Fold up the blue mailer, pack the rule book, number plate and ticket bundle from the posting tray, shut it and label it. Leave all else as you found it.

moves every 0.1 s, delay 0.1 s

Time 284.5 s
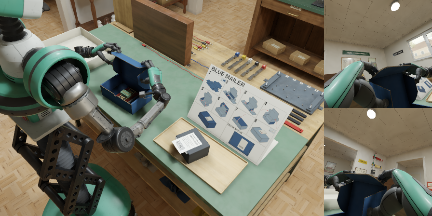C545 R475710516447538575513416552067t515506625i524588625m507588625r490540566l478539559e459698399 L435711547583538460451584478064t515491624i524413625m507412625r490460566l479461559e316691521

R487512484514495489500t500513500i499494501m500493500r500500498l501500498 L487513484514505488500t500506500i500501500m500501500r500500501l500500501e511516480
R488514485513495489500t501522498i499490500m499489499r500500497 L488517486514505489500t499521502i500495500l500500502e512513483
R489516487513494488500t501519498r500500497l501501497 L488520488514506490500t499532502i500491500m500495501e514511487
R490518488512493487500t501511498i500491499m500488498r500500497 L489518489514507491500t500520499i500495500e516509491
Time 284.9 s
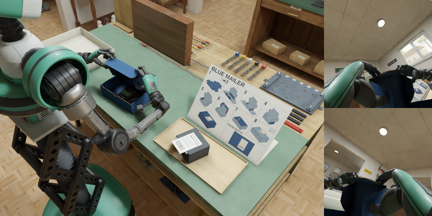C545 R470714510447531579496406534050t516520624i523584626m506586625r490540564l479539558e454701400 L429715541587531462465594499060t515489625i524415626m507413625r490460566l479461559e320698513

R491520488511493487500t500501500i500494499m500490499r500500497l501500498 L490518490514507491500t500512498i500499499m499501500e516506495
R493521489511493487500t499495501i499496500m500492500r500500497l500500498 L491518490515507492500t500491500i500505500m499505499r500500499
R495517492508495490500t499493501i499498500m500494500r500500497l500500498 L494514493512506494500t501469499i499512500m499512498r500500497l500500498
R499509497t499493501m500499500r500501498l500501498 L497507497t503454494i499519499m500518497l501500497
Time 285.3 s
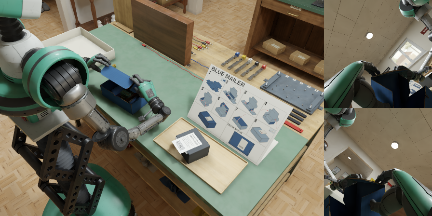C545 R466721504445527579476404516046t516522624i525584626m506582625r490540561l479540555e454701404 L425722536587529460478595521069t515498624i524415625m506413625r490460565l479461559e326700510

R500504500500499498500t499494501i499497500m500499500l500501499 L500502500501501499500m500516497r500500497
Rt500496500i499498500r499501501l500500501 Lt502479494i499518497m500516497r500500497l501499497
Rt500501500i500497500m500497500l500499502 L501501501500500500500t499497500i499513498m500512499r500500497
Rt500495500i500504500m500505500r500500503l500499503 Lt497507503i499509499m500508500r500500497l500500498
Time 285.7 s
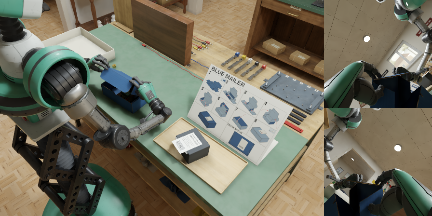C545 R466723504445528579473405515052t515514625i524581626m506580625r490541560l479540554e454701406 L425723535587528459481595524019t518461620i524427625m506428623r490460561l479460556e327700511

Rt500497500i500502500m500503500 Lt497510504i499505500m500503501r500500497l500500498
Rt500493500i500505500m500507500r500500502 Lt498509502i499500500m501500500l500500498
R500500501t500494500r500500502l500500502 Lt499508501i500498500m501498500r499499498l500499498
Rm500503500r500500502 Lr499498500l500499499
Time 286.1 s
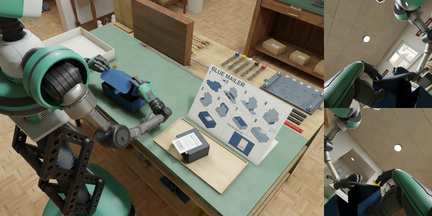C545 R466722504445528579473405515061t515509625i524584626m506585625r490541563l478540557e454701406 L425723536587528459481595524026t515471623i523430625m506430624r491460558l479460553e327700511

Rt500497499r500500502 Lt500505500i500499500m500499500r500499501l500500501
R500500500r500500502l501500502 L500500500t500504501m500499501r500500503l500500503
R501500500 Lr500500503l500501503
L500501500t500502501r500500503l501501503
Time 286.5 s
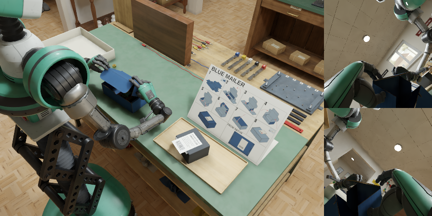C545 R466722504445528579473405515066t515505624i524586626m506586625r490540565l479539559e454701406 L424723536587528459480595524034t515477624i524428625m506428625r490459560l478460554e327700511

Rt500501500 Lr500500503
Ll501500502
L500500500t500501500i500501500
Rt500502501 Lr500501501l500500501
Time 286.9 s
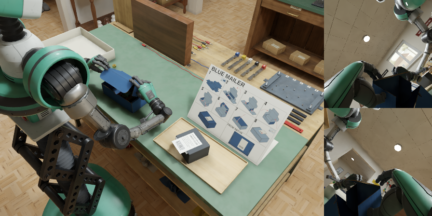C545 R466723504445528579473405515066t515505624i524586626m506586625r490541566l479539560e454701406 L424723536587528459481595524036t515478624i524427625m506427625r490459563l479461557e327700511

R500500500 L501500500
Rt500502501 Ll500500501
Rt500502500 Lr500500501
Rt500502500
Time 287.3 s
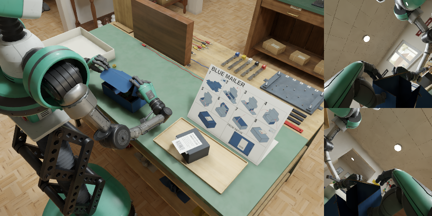C545 R466723504445528579473405515065t515506625i524586626m506586625r490541566l479539560e454701406 L424723536587528459481595524036t515478624i524427625m506427625r490460564l479461558e327700511

Rt500502500
Rt500502500
hold
R500500500t500502500
R500500499
Rt500502500
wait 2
L493492512502500502500
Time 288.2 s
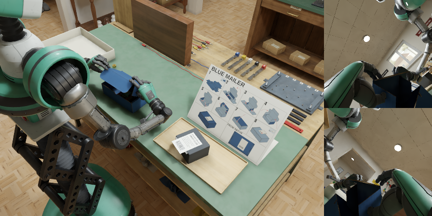C545 R466723504445528579473405515064t515507624i524586626m506586625r490541566l479539560e454701406 L424723536587528459481595524037t515478624i524427625m506427625r490460565l479461558e327700511

L486483522504499505500
L487480521504495511500
L494483510503490518500t500503500i500497500m500498500r500500501l500500501
L500485501502486523500t500508500i500491500m500492500
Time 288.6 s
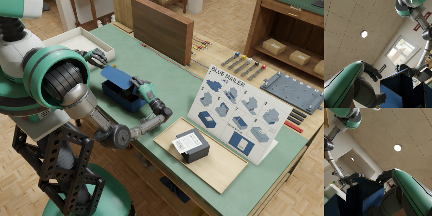C545 R466723504445528579473405515063t515509624i524586626m506587625r490541566l479539560e454701406 L420718543585540464469591527036t515479624i524428625m506428625r490460565l479461558e321698513

L503485498501483525500t500513500i500486500m500486500e453475504
R500500500t501499500m500499500 L505486497501482526500t500511500m500489500
L505487497501483526500
L504489498501485522500
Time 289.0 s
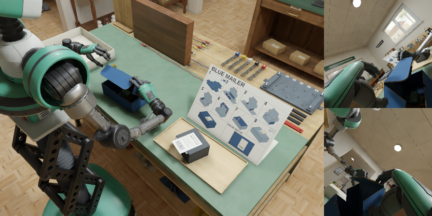C545 R466723504445528579473405515063t515508624i524586626m506587625r490541566l479539560e454701406 L421713544571569483433572517062t515491624i524415625m506415626r490460566l479461559e303688516

Rt501499500 L504490499501488517500
L503492500501489515500
L502493500501489514500
L502494499500490512500e503471519
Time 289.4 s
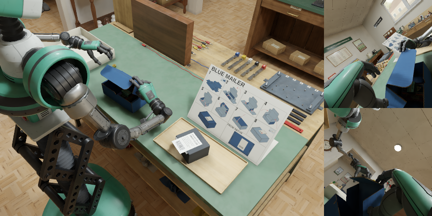C545 R466723504445528579473405515063t515508624i524586626m506587625r490541566l479539560e454701406 L422710543553585495415553505064t515492624i524414625m506414626r490460566l479461559e296668529

Rt500499500 L503495498499491511500e505494507
Rm501498500 L503496498499491511500
L505496497500489511500
Rt500499500 L509498492499484513500
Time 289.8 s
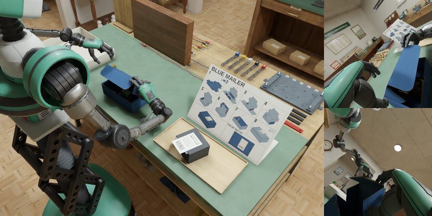C545 R466723504445528579473405515064t515507624i524586626m506587625r490541566l479539560e454701406 L423709543539592500408539494064t515492624i524414625m506414626r490460566l479461559e298663534

L513500487498478515500
L517503481498473513500
L520505476498470510500
Rm500498500 L521507473497469508500
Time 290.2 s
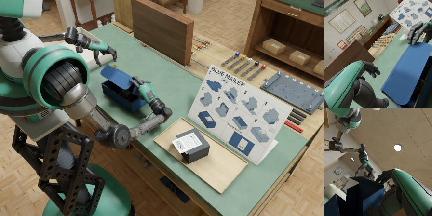C545 R466723504445528579473405515064t515507624i524586626m507587625r490541566l479539560e454701406 L428710537520598506409521464064t515492624i524414625m506414626r490460566l479461559e309677532

L521509472497470507500
Rm499498500 L519512475497474507500
L517516479498479506500
L513521486499488504500
